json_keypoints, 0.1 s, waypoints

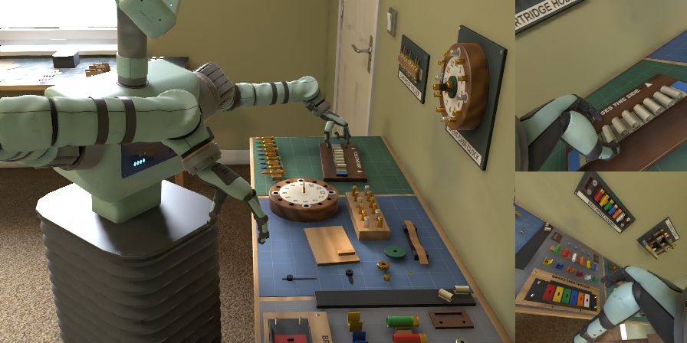R 468 -148 276, 1 0 -100, 99 17 1, 81, tips 13 -10 103, 18 89 104, 3 90 105. L 127 741 47, 19 -24 -95, -79 -61 0, 27, tips 13 -12 104, 13 -67 105, 5 -36 62. Base. Camera 1002 -752 753, -57 70 -42, 78 63 -1
{"right": {"points": [467.0, -147.7, 395.8, 418.3, -156.6, 275.4, 517.4, -139.2, 276.1], "thumb": [12.6, -10.3, 103.3], "index": [17.8, 89.0, 104.3], "middle": [3.4, 89.6, 105.3]}, "left": {"points": [103.8, 769.7, 161.2, 108.1, 726.0, 47.0, 145.5, 755.1, 47.2], "thumb": [13.0, -11.8, 104.3], "index": [12.5, -67.0, 105.3], "middle": [4.9, -36.5, 62.3]}, "base": [0.0, 0.0, 0.000]}

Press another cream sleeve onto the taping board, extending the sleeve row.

{"right": {"points": [466.9, -148.3, 395.8, 418.2, -157.1, 275.5, 517.3, -139.8, 276.1]}, "left": {"points": [112.9, 776.9, 167.5, 116.8, 733.2, 53.3, 154.5, 761.9, 53.5], "thumb": [13.1, -11.8, 104.1], "index": [13.2, -67.7, 104.9], "middle": [4.8, -36.6, 61.7]}, "base": [-0.1, 0.1, 0.000]}
